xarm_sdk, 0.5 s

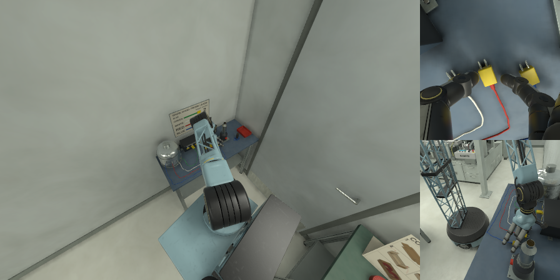R 650 -561 26, 5 -4 -100, -67 -74 0, 36, tips 0 -31 176, 30 125 157, 0 28 178, -30 125 157. Camera -6 146 1217, 45 -48 -75, -72 -69 0
arm.set_servo_cartesian([650.3, -561.4, 26.1, -179.8, -3.8, -42.0])
arm.set_gripper_position(201)
arm.move_thumb(0.0, -30.8, 175.9)
arm.move_index(30.3, 124.7, 157.1)
arm.move_middle(0.0, 28.5, 178.1)
arm.move_ring(-30.3, 124.6, 157.1)

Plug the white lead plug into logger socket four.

arm.set_servo_cartesian([650.1, -561.5, 24.7, -179.8, -3.8, -41.9])
arm.set_gripper_position(143)
arm.move_thumb(0.0, -25.8, 175.9)
arm.move_index(30.3, 124.0, 157.6)
arm.move_middle(0.0, 23.5, 178.1)
arm.move_ring(-30.3, 123.9, 157.6)
